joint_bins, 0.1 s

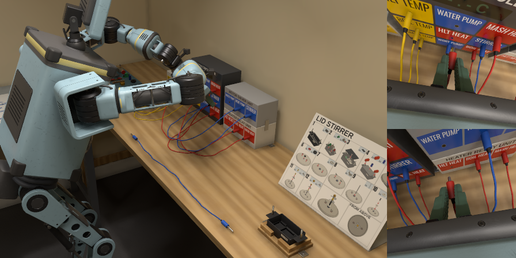R joints 121 24 -103 93 -122 69 -100, 640 -89 165, 61 0 -79, -2 -100 -1, 12. L joints 128 23 -110 89 -115 63 -103, 660 109 181, 60 1 -80, 2 -100 1, 12. Torso joints 423. Base. Camera -340 -1568 970, 46 76 -47, 86 -51 0

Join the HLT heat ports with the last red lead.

121 124 126 117 123 120 127 1 124 125 125 121 126 122 128 0 127 128 128 128
